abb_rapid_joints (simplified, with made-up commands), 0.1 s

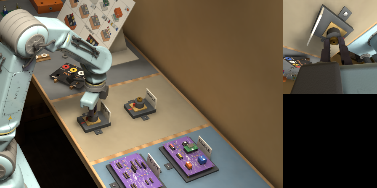R joints 21 10 37 125 -23 55 51, 408 77 61, 0 0 -100, -70 -71 0, 18. Torso joints 440. Camera -133 -1016 1057, 44 67 -60, 87 -49 9
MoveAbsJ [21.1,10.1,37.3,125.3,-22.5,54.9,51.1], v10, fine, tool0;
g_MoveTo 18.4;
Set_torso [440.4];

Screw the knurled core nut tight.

MoveAbsJ [17.0,9.8,32.0,125.0,-21.9,55.4,75.9], v300, fine, tool0;
g_MoveTo 0.0;
